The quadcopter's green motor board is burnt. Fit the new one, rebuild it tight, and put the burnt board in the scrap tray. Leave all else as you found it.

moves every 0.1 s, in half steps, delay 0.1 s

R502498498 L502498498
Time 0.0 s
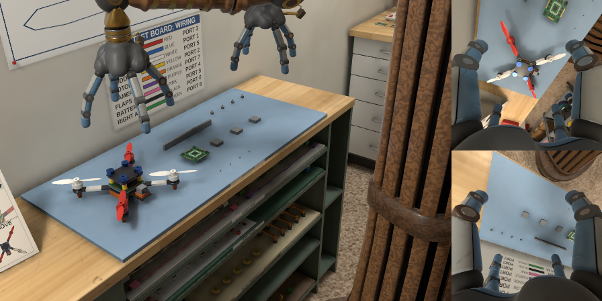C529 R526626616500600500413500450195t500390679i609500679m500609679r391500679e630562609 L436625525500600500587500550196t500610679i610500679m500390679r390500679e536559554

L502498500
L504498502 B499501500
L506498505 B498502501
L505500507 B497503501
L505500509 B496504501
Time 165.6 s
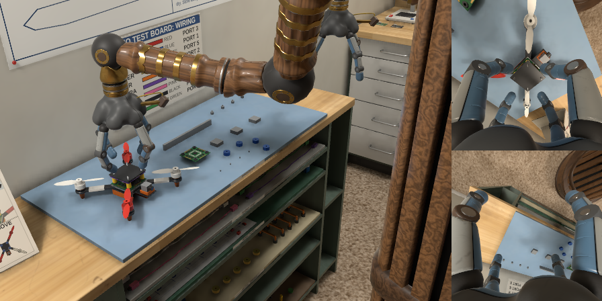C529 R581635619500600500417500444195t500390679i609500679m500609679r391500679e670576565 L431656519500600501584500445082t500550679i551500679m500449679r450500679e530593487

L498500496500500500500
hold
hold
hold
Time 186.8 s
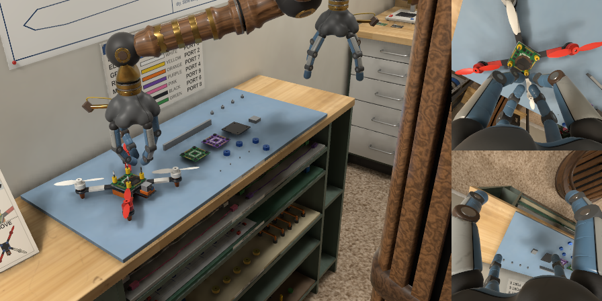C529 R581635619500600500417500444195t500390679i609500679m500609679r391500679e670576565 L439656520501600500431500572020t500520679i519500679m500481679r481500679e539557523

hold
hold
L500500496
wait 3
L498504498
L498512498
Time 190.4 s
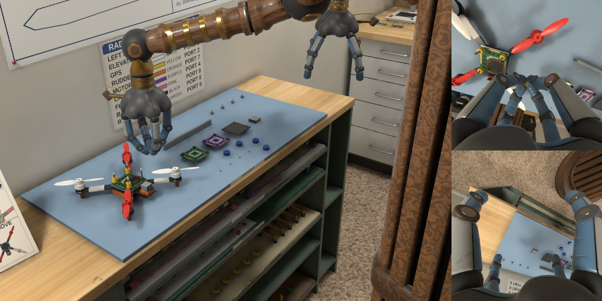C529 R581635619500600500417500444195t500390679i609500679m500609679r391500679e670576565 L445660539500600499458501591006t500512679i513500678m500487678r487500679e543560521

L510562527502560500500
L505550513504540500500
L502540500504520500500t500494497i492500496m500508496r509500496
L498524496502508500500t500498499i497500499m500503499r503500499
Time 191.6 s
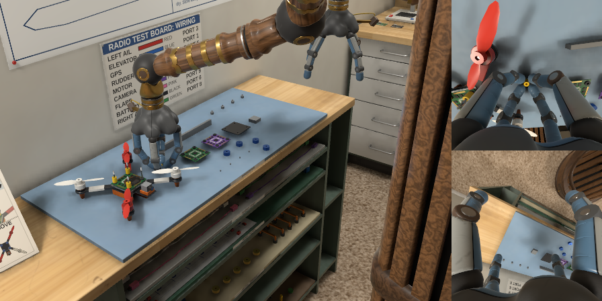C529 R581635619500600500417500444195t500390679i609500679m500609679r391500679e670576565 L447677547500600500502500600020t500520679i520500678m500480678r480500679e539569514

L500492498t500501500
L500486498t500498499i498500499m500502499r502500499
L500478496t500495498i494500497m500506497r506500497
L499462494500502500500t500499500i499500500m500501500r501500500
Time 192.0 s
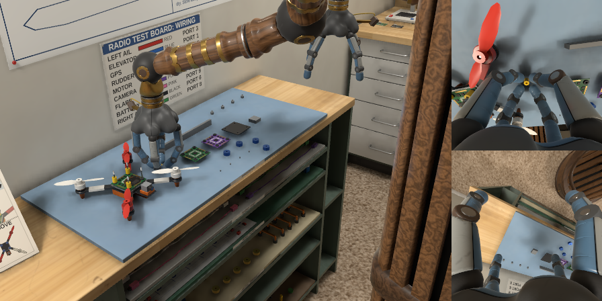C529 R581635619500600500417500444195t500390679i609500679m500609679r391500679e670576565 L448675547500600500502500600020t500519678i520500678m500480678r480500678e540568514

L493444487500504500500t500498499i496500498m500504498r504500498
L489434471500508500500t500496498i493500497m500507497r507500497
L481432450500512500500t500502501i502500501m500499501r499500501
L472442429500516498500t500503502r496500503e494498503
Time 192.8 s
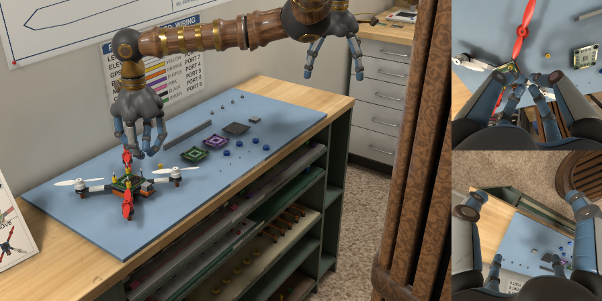C529 R581635619500600500417500444195t500390679i609500679m500609679r391500679e670576565 L439656526500600501520499598018t500519679i519500678m500482678r481500679e541569514

L474500431500516500500
L483498450500512500500
L489498467
L492500481500502500500
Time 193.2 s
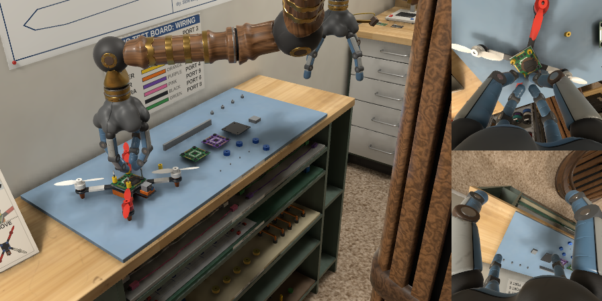C529 R581635619500600500417500444195t500390679i609500679m500609679r391500679e670576565 L433656512500600501533499594018t500519679i520500679m500482678r481500679e537575509

hold
hold
hold
hold
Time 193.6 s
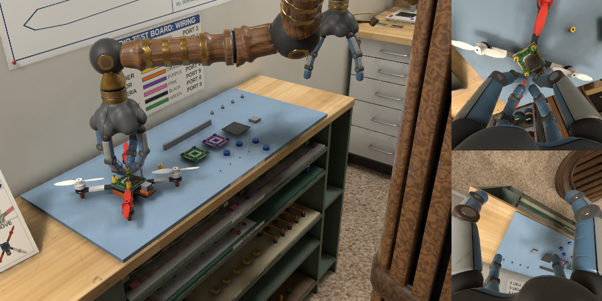C529 R581635619500600500417500444195t500390679i609500679m500609679r391500679e670576565 L432656510500600501534499594018t500519679i520500679m500482678r481500679e536575508

hold
L500506496
L500512496
L500524496
L500534498
L500538498
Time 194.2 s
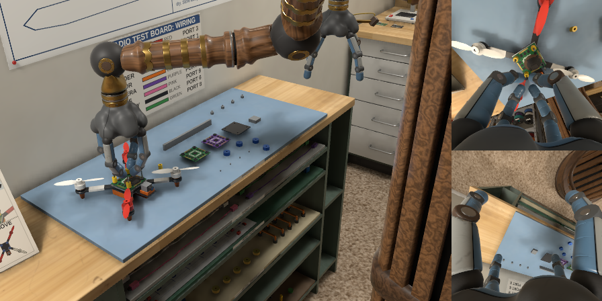C529 R581635619500600500417500444195t500390679i609500679m500609679r391500679e670576565 L433659510500600500534500594018t500519679i520500679m500482678r481500679e536576508

L500536498t500497500i497500500m500502501r503500500
L498528496500500500500t500494500i495500500m500504501r505500500
L500518496i495500500m500505500r505500500
Lt500494500i494500500m500506500r506500500
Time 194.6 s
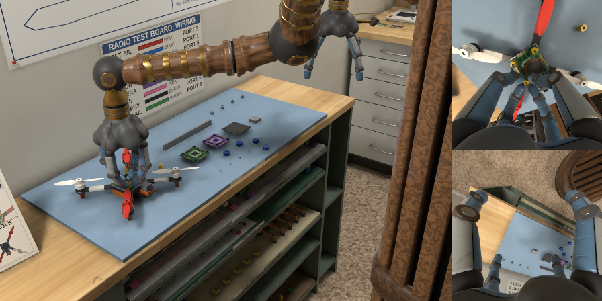C529 R581635619500600500417500444195t500390679i609500679m500609679r391500679e670576565 L433667510500600500534500594015t500517679i518500679m500483679r483500679e535578506

Lt500494500i494500500m500506500r506500500
Lt500500499i499500499m500501499r504500499
Lt500496497i494500496m500506496r506500496
Lt500493495i490500493m500511493r510500493
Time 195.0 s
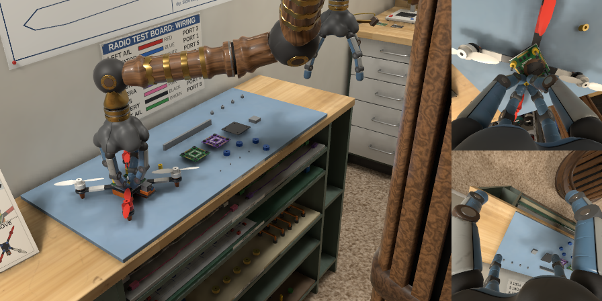C529 R581635619500600500417500444195t500390679i609500679m500609679r391500679e670576565 L433667510500600500534500594008t500513681i514500680m500486681r487500681e535579505

Lt500490494i487500492m500514492r512500492
Lt500491495
hold
Li488500494
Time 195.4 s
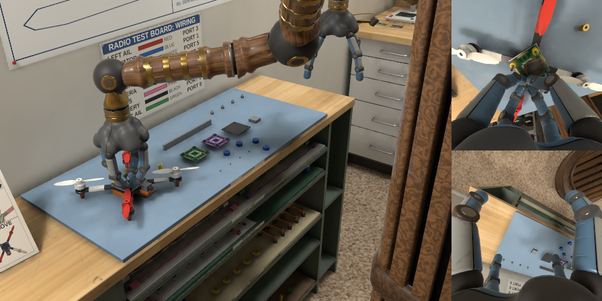C529 R581635619500600500417500444195t500390679i609500679m500609679r391500679e670576565 L433668510500600500534500594006t500512679i513500678m500487679r488500679e535579505

L498496498
L498492498
L500484496
L500474496
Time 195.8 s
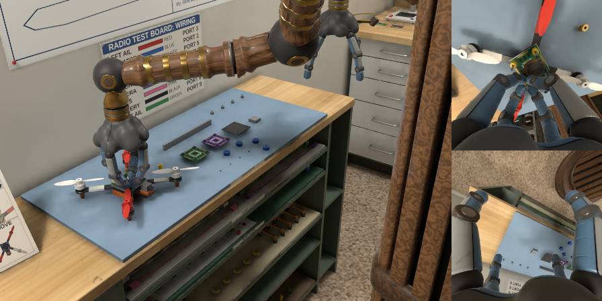C529 R581635619500600500417500444195t500390679i609500679m500609679r391500679e670576565 L432667510500600500534500594006t500512679i513500679m500487679r488500679e535578505

L500460498
L502450500
L509456513500502500500
L521470530500504500500
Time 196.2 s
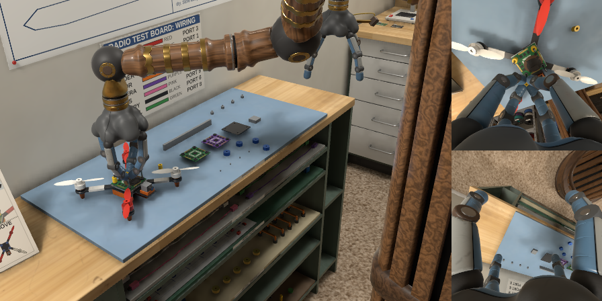C529 R581635619500600500417500444195t500390679i609500679m500609679r391500679e670576565 L433658510500600500534500594006t500512679i513500679m500487679r488500679e537576508

L536486548500510500500
L548498563500520498500
L555506573500534498500
L555508575500544500500
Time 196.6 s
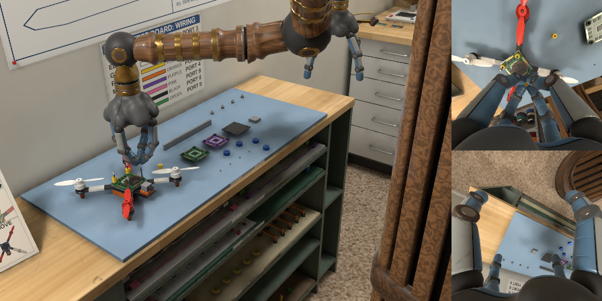C529 R581635619500600500417500444195t500390679i609500679m500609679r391500679e670576565 L442655522500600501545499590006t500512679i513500679m500487679r488500679e546575508

L555516573500554500500e532508485
L554528571500560500500
L546542563502556500500
L538554550502548498500
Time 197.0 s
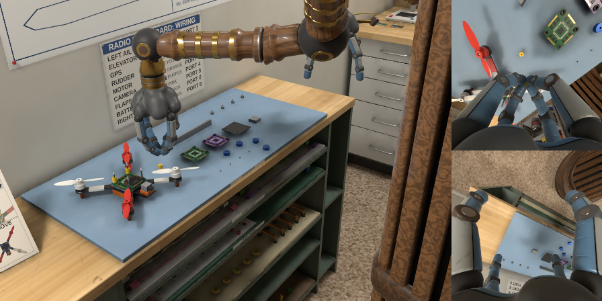C529 R581635619500600500417500444195t500390679i609500679m500609679r391500679e670576565 L453659537500600500573500568006t500512679i513500679m500487679r488500679e551577504

L525560532502536498500
L514558519502524500500
L507546507502512500500
L502534500t500494497i491500495m499510495r508501496
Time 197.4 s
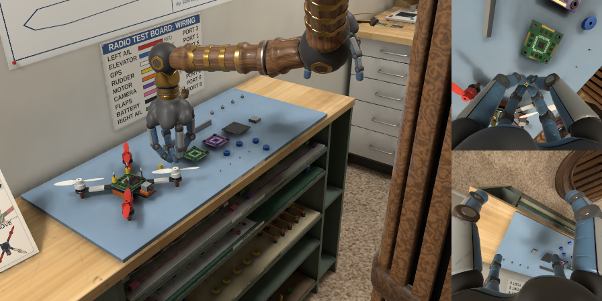C529 R581635619500600500417500444195t500390679i609500679m500609679r391500679e670576565 L459672546500600499590500544006t500512679i513500679m500487679r488500679e550582499

L498520496t500498499i497500498m500503498r503500498
L500510496t500501500i501500500m500499500r499500500
L500504496502500500500t500501500i501500500m500499500r499500500
Lt500502500i502500500m500498500r498500500
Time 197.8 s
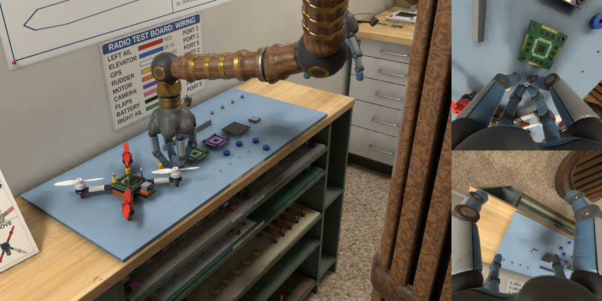C529 R581635619500600500417500444195t500390679i609500679m500609679r391500679e670576565 L459677546500600500590500543009t500514679i515500679m500485679r486500679e549583498

Lt500502500i502500500m500498500r498500500
Lt500506500i506500500m500494500r495500500
Lm500494500r495500500
Lt500505500i504500500
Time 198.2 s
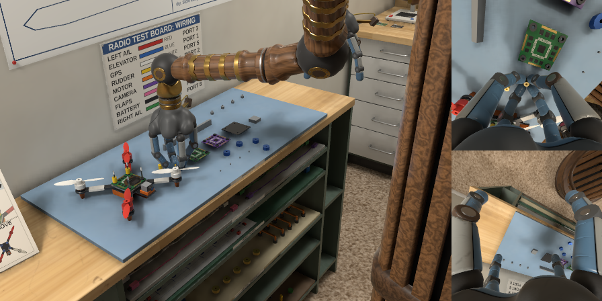C529 R581635619500600500417500444195t500390679i609500679m500609679r391500679e670576565 L459677546500600500590500543013t500516679i517500679m500483679r484500679e549583498

Lm500498500r497500500
L500496498
L500494498
L500488498
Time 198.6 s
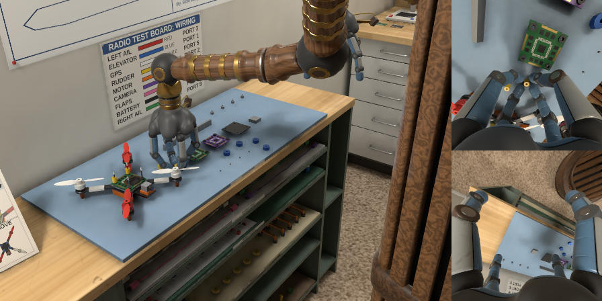C529 R581635619500600500417500444195t500390679i609500679m500609679r391500679e670576565 L459677546500600500590500543023t500521679i521500679m500479679r479500679e549583498

L498478498
L498468496500502500500t500498499i498500499m500502499r502500499
L495454493500504500500t500495498i493500497m500507497r506500497e503488514
L483446484500510500500t500499499i498500499m500501499r501500499e497490514
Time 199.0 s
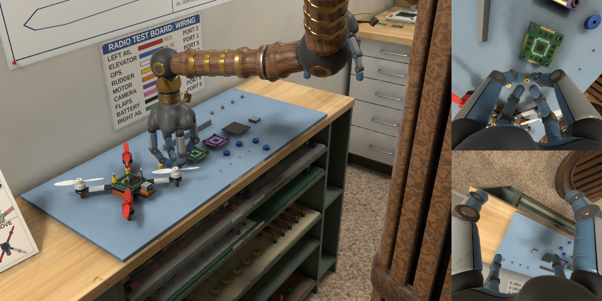C529 R581635619500600500417500444195t500390679i609500679m500609679r391500679e670576565 L459673546500600500591500542022t500521679i520500679m500479679r479500679e550583498

L465444469500518500500t500497499i496500498m500504498r504500498
L448448453500528498500t500496498i493500497m500507497r507500497
L435454446500538498500t500494497i491500495m500509495r509500495
L427466439500544500500t500503502i504500503m500496503r496500503
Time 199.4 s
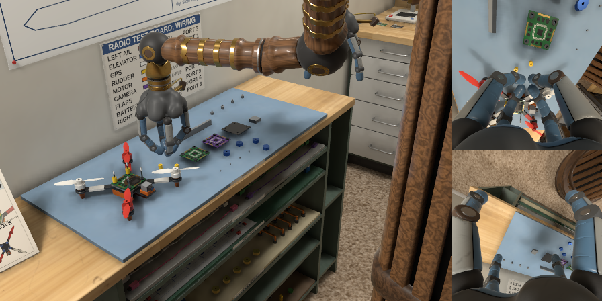C529 R581635619500600500417500444195t500390679i609500679m500609679r391500679e670576565 L450660539500600501597500526010t500515677i513500676m500486676r486500675e545584498

L422482434500550500500i507500504m500493504
L422494432500552500500e430522479
L426498435500546500500e433516482
L435498444500540500500e441512482
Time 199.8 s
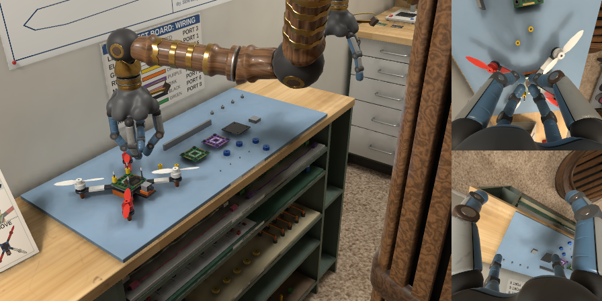C529 R581635619500600500417500444195t500390679i609500679m500609679r391500679e670576565 L436656527500600500600500493018t500519679i518500679m500482679r481500679e535588495

L448500455500532500500e453508486
L461500464500522502500e465506491
L474498475502512502500
L487498487
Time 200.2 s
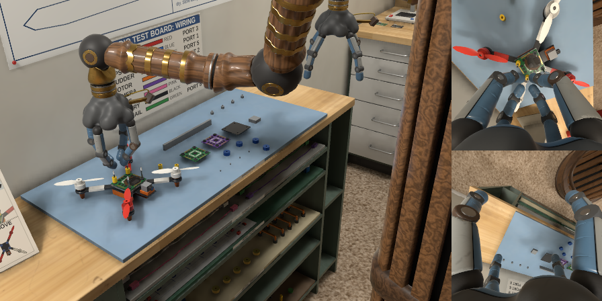C529 R581635619500600500417500444195t500390679i609500679m500609679r391500679e670576565 L423656517501600500595499468019t500519679i519500679m500481679r481500679e523590491

L495498493
L498500496500500500500
hold
hold
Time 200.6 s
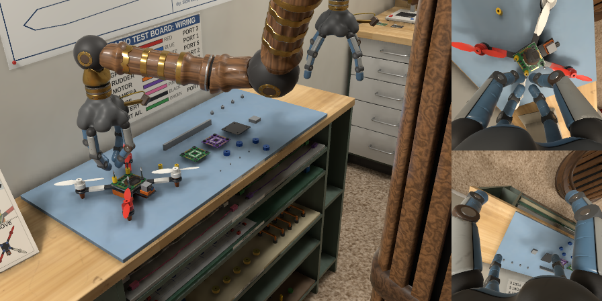C529 R581635619500600500417500444195t500390679i609500679m500609679r391500679e670576565 L422656516500600500594500467019t500519679i519500679m500481679r481500679e523590491

hold
L500504498
L500512498
L500524498
L500534496
